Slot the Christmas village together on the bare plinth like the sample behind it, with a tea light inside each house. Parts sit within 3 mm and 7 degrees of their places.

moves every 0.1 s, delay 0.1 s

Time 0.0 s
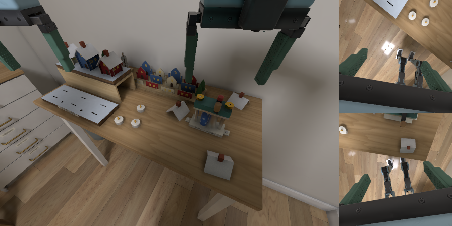C546 R525531300500600499600500494110e595496275 L434533316500600501600500495110e387485255

hold
R500498500e500503503 L500498500
R500493499e499507508 L500493499e502491497
R500487499e498505510 L500486499e503483496
R500481499e497499509 L500480500501500500500e503478496
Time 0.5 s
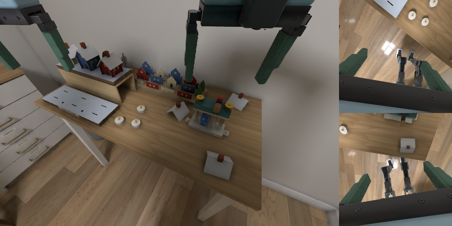C546 R525531300500600499600500495110e594499277 L434533316500600501600500495110e388485254

R500475500501500500500e495494507 L500475500e504475495
R500473500e494492506 L500473499e505475495
R500476499e495490504 L500475500e504476496
R500477500e496487502 L500477500e503477497
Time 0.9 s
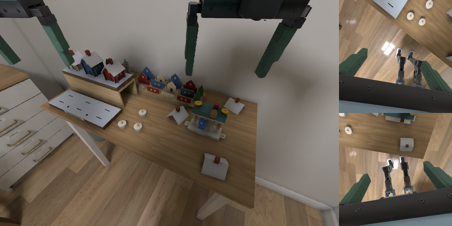C546 R525529303500600500600500495110e592506282 L434531318500600502600500495110e390484255

R500477500e496485500 L500478500e503477497
R500480499e497485500 L500480499501500500500e502478496
R499480499e497485499 L500480499e502477496
R499479500501500500500e497483498 L500478500e503476496
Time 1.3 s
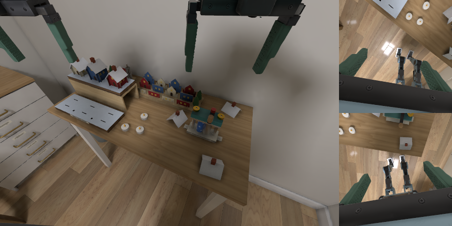C546 R526529306501600500600500495110e591510286 L435531321500600502600500495110e391484257

R500479500e498482497 L500478500e504476497
R501480499e498482496 L500480500e503477497
R500478499e498479494 L500478500e504476496
R500479500e498479493 L499479499e504476496
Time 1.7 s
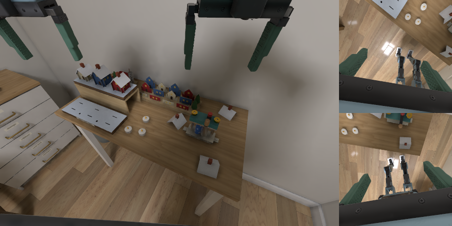C546 R526531310501600501600500495110e590513290 L435532326500600502600500495110e393485261

R500481501e498480492 L499481500e504477496
R500484501e498481492 L500484501e505478498
R500489502499500500500e498484491 L501490502499500500500e506480499
R500496503e498490493 L500496503e505487501
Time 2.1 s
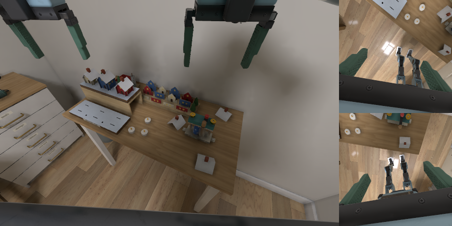C546 R526534319501600501600500495110e589515294 L435536334500600502600500495110e395486267

R500502503499500500500 L500502502499500500500e503496503
L500505501e501502503
Le499502501
L500495499
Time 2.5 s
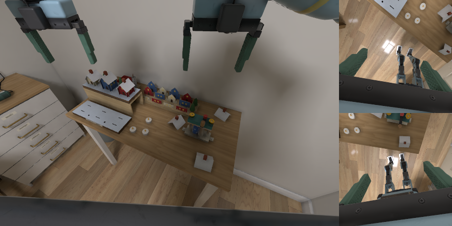C546 R526538323500600499600499494110e589517296 L435540338500600500600500495110e397486271

R500497498500500500500
hold
B501502500
B502504500
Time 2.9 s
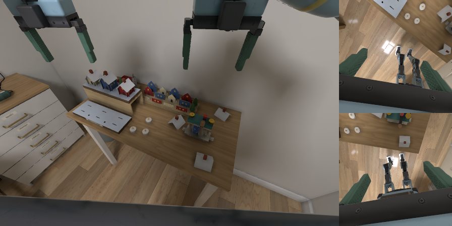C546 R526537323500600499600500494110e589517296 L435539338500600501600500495110e397486271

B503507500
B505510500
B506513500
B507515500
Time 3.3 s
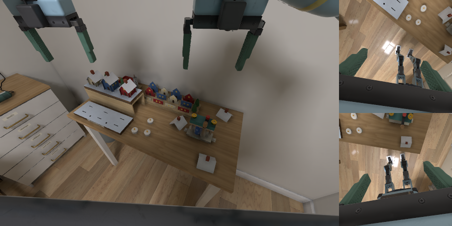C546 R526537323500600499600500495110e590517296 L435539338500600501600500495110e397486271

B508518500
B510520500
B511522500
B512524501
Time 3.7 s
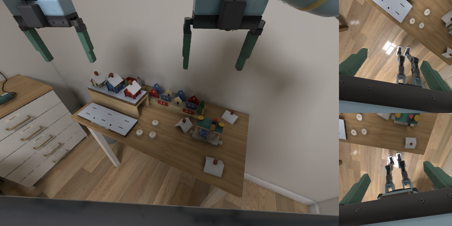C546 R526537323500600499600500494110e590516296 L435539338500600501600500495110e398486271

B512527501
B513529500
B514531500
B516532500
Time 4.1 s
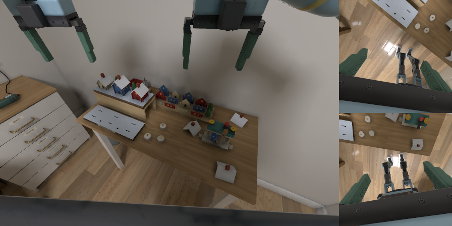C546 R526537323500600499600500494110e591516295 L435539338500600501600500495110e398486270

B516533500
B517535500
B517536500
B518538501
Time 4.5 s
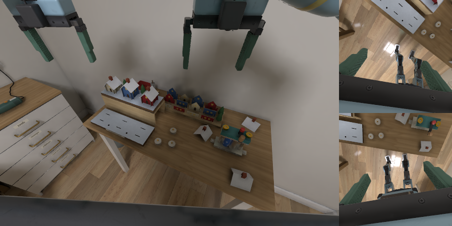C546 R526537322500600499600500494110e591516295 L435539338500600501600500495110e398486270

R499500500 B518538501
B518539500
B518539500
B519540500
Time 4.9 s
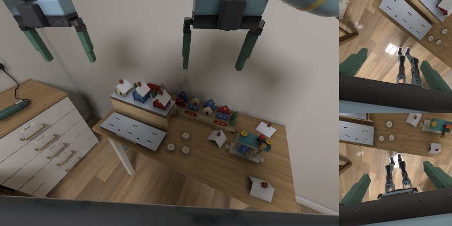C546 R526537322500600499600500494110e591516295 L435539338500600501600500495110e399486270

B519540500
B519539500
B519539501
B518539501
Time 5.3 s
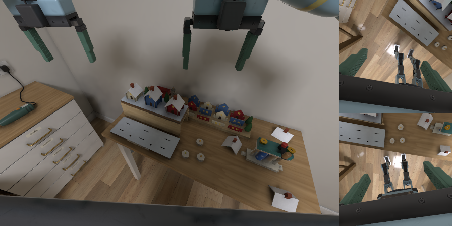C546 R526537322501600499600499494110e591516295 L435539338500600501600500495110e399486270

B518538500
B518537500
B517536500
B517535500
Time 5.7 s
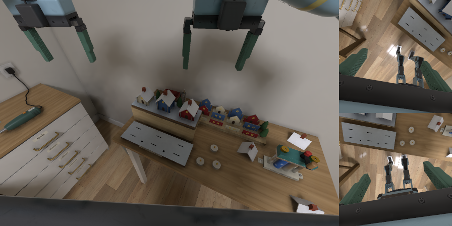C546 R526537322501600499600499494110e591516295 L435539338500600501600500495110e399486270

B516534500
B515532501
B514531501
B514529500
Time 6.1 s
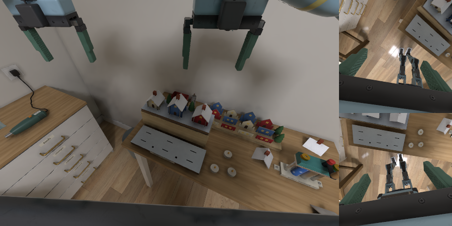C546 R526537322501600499600499494110e591516295 L435539338500600501600500495110e398486270

B513527500
B511524500
B510522500
B510520500
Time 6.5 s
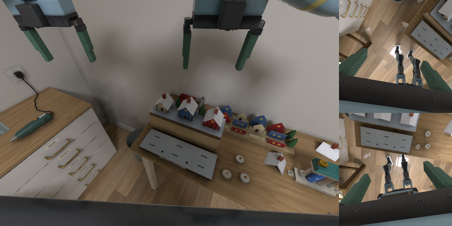C546 R526537322501600499600499494110e590516295 L435539338500600501600500495110e398486270

B509518500
B507516500
B506513500
B505510501
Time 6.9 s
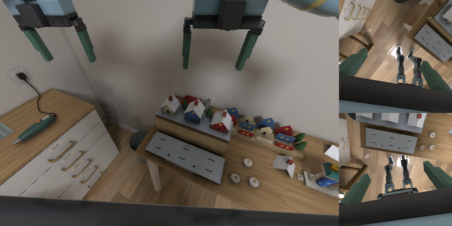C546 R526537322501600499600499494110e590516295 L435539338500600501600500495110e397486270

B504507501
B502504500
hold
hold
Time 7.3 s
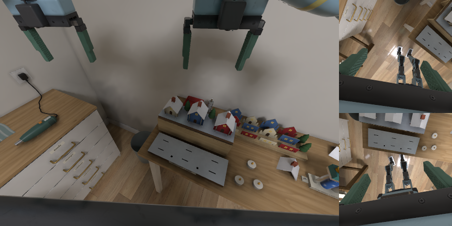C546 R526537322501600499600499494110e589516296 L435539338500600501600500495110e397486271

hold
hold
hold
R505507498500505500460e509498496
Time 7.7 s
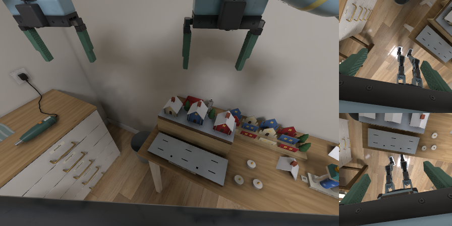C546 R526537322500600499600500494110e589516296 L435539338500600501600500495110e397486271

R512516494500510500460e520496491
R520525490500517500460e531493484
R526533487500523500467e538494479
R530538486500526501500e539502479
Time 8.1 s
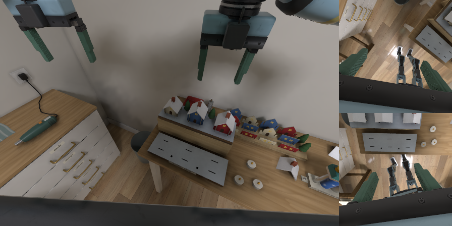C546 R533546319501600499597499475068e597515292 L435539338500600501600500495110e397486271

R531541486500527501500e538512481
R531541485500527500500
R531540485500527500500
R531540485500528500500
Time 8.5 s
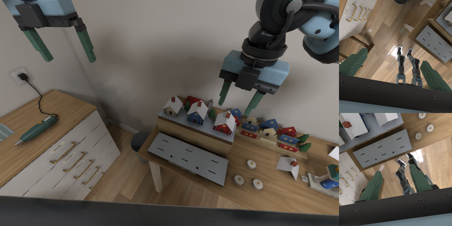C546 R546563313500600500579500439056e613518283 L435539338500600501600500495110e396486271

R530542485500528500500
R529543486500527501500
R527543487500527501500
R525545489500528500500
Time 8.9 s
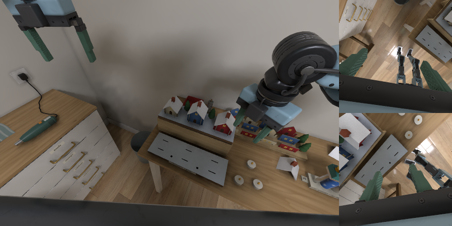C546 R559582306499600500547500412056e627528274 L435539338500600501600500495110e397486271

R523547490499528500500
R520549491499527500500
R517550492500527500500
R513550493501527500500
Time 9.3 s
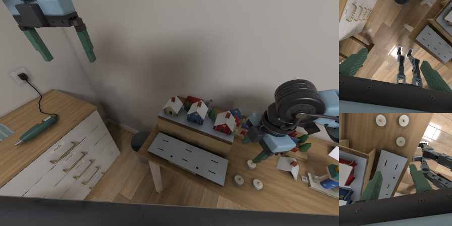C546 R568603302499600499507499400056e634539266 L435539338500600501600500495110e396486271

R510551495500527500500e503518494
R507550497500526500500e500517499
R505547498500524500500e498518501
R503537498500517500500e498516502
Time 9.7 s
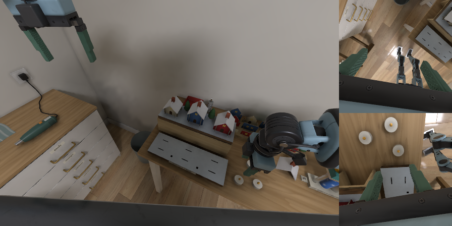C546 R572625300500600500468500405056e636548263 L435539338500600501600500495110e397486271

R501525500501509500500
R500513500
R500503500500501500500
hold
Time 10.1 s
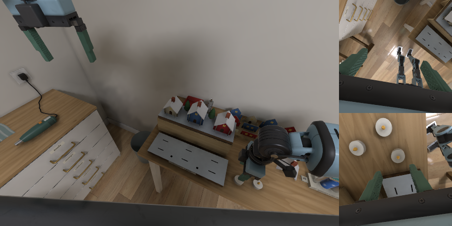C546 R573634299500600500456500410056e635553264 L435539338500600501600500495110e397486271

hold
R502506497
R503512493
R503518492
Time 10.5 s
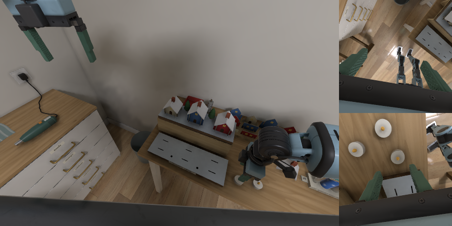C546 R574636298500600500456500410056e636553263 L435539338500600501600500495110e397486271

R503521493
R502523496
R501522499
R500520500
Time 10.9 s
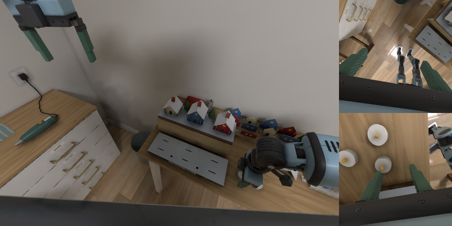C546 R575645296500600500456500410056e635557262 L435539338500600501600500495110e397486271

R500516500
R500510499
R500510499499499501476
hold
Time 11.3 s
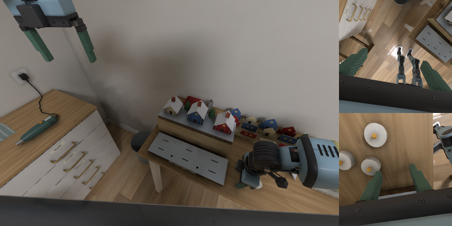C546 R575649297501600502456502410056e635559264 L435539338500600501600500495110e397486272

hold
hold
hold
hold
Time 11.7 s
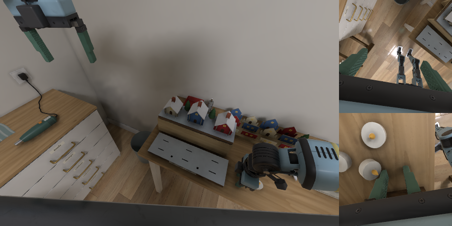C546 R575651296500600501457501410032e634560263 L435539338500600501600500495110e397486271

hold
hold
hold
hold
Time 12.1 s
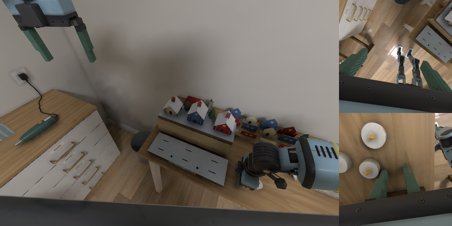C546 R575651296500600500456500410032e634560263 L435539338500600501600500495110e397486271

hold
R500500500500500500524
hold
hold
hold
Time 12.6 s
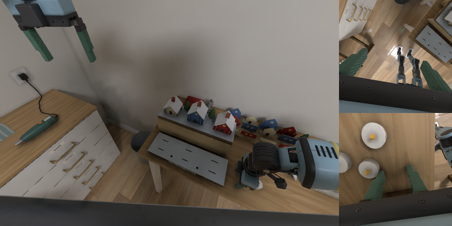C546 R575651296500600500456500410052e634560263 L435539338500600501600500495110e397486271

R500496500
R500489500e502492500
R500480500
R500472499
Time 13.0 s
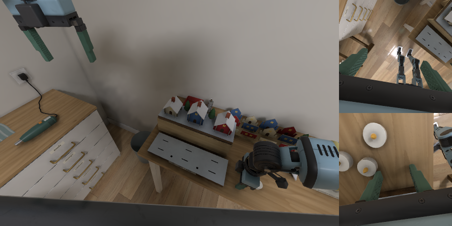C546 R574649296500600500457500410056e634559263 L435539338500600501600500495110e397486271

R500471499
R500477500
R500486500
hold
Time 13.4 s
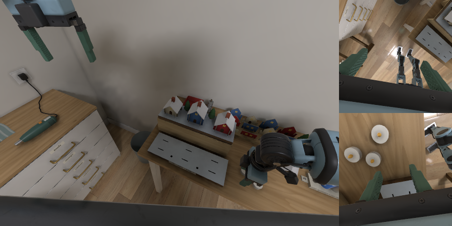C546 R574637296500600500456500410056e637554261 L435539338500600501600500495110e397486271

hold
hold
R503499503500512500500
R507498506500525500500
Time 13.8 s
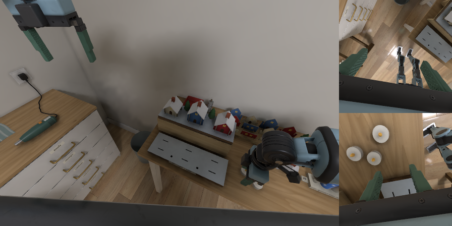C546 R574636296500600500456500410056e637553261 L435539338500600501600500495110e397486271

R508498507500531500500
R509498507500532500500e501498498
R509498507500533500500e501497498
R509498508500533500500e501499497
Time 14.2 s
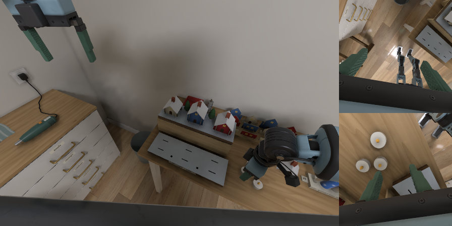C546 R578635299500600500423500436056e638553259 L435539338500600501600500495110e396486271

R509499508500533500500e501500497
R509500507500533501500
R508500507500533501500
R508500507500532500500
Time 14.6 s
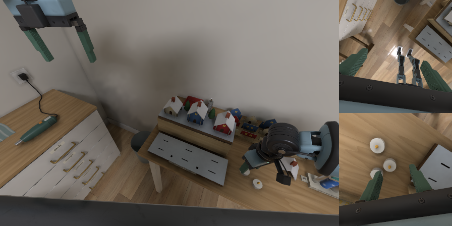C546 R582635302500600500402500481056e638553258 L435539338500600501600500495110e397486271

R508503507500525500500
R506506505500515500500
R504505503500507500500
R501501502500502500500
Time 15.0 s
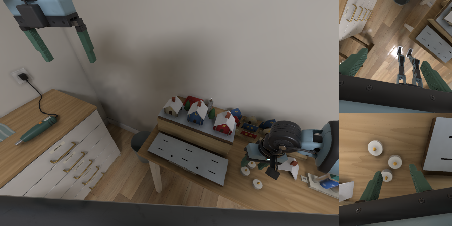C546 R585636305500600500402500518056e639555257 L435539338500600501600500495110e397486271

R500500500
hold
hold
hold
R500506500
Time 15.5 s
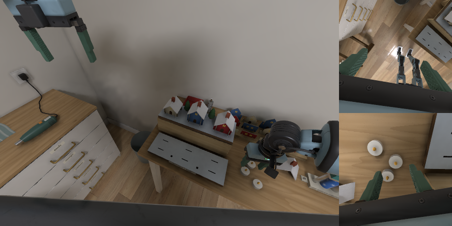C546 R585636305500600500402500520056e639555257 L435539338500600501600500495110e397486271

R499512500
R499517499
R500520500
R500521500e496505506
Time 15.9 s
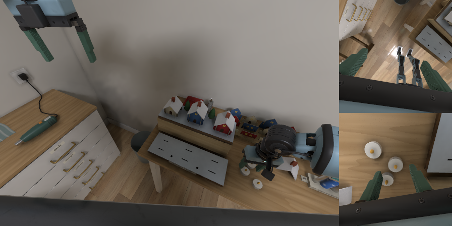C546 R585642305500600500402500520056e638557258 L435539338500600501600500495110e397486271

R500521500
R500517501
R500514500
R500508499
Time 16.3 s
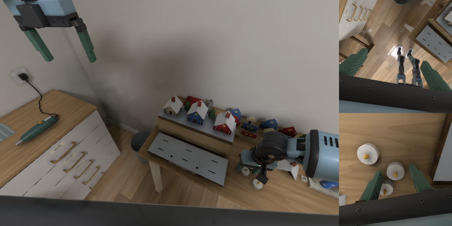C546 R585650305500600500402500519056e636559260 L435539338500600501600500495110e397486271

hold
hold
R500500500500500500476
hold
hold
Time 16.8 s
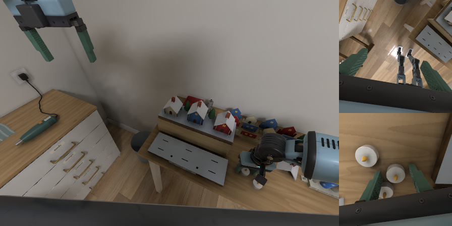C546 R585652305500600500402500519056e636560261 L435539338500600501600500495110e397486271

hold
hold
hold
R500492500500498500500
R499482500500495500500
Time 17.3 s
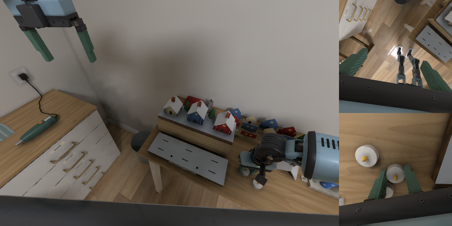C546 R585652305500600500402500519035e636560261 L435539338500600501600500495110e397486271

R494470498500489500500
R486464494500482500500
R474468490500478500500
R463478487499476500500e491494518
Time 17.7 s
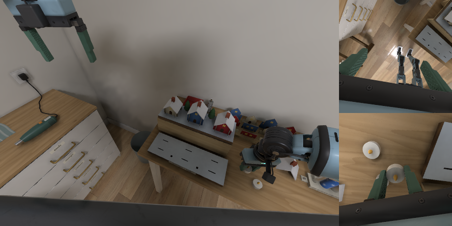C546 R582640304500600501400500503035e637556259 L435539338500600501600500495110e397486271

R455488490499476500500e483499530
R451496497500476500500e475504537
R451500507500476500500e469506541
R452499516500476500500e464504540
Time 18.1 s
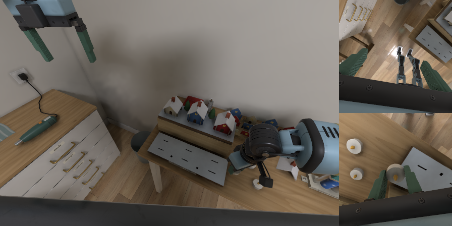C546 R564634300500600500406500467035e630555270 L435539338500600501600500495110e397486271

R454500521500476500500e461503537
R456499525500476500500e461501533
R458501526500476500500e460502530
R458501528500476501500e460502527
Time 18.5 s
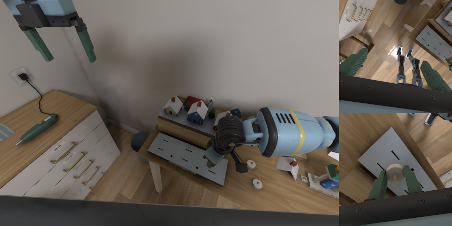C546 R544634309500600500424500435035e614557287 L435539338500600501600500495110e397486271

R460503527501477501500e460502523
R464506524501480500500
R474509517500486500500
R485511510500493500500
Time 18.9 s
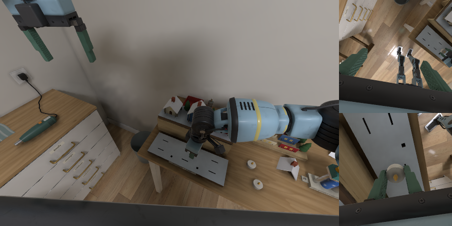C546 R527635320500600500450500413035e596558297 L435539338500600501600500495110e397486271

R495508505
hold
hold
R500500499
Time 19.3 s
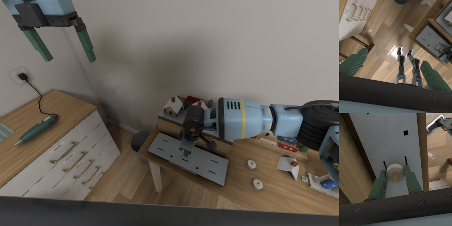C546 R523638323500600500456500410035e591560298 L435539338500600501600500495110e397486271

hold
hold
R500506499500499500500
R500511499
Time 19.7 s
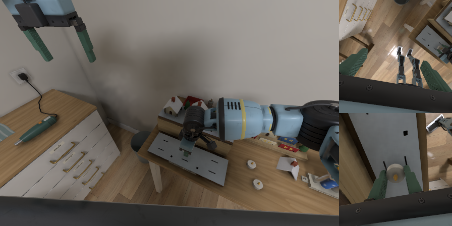C546 R523638323500600500455500411035e591560298 L435539338500600501600500495110e397486271

R500514499
R500514500
R501514500
R501511500
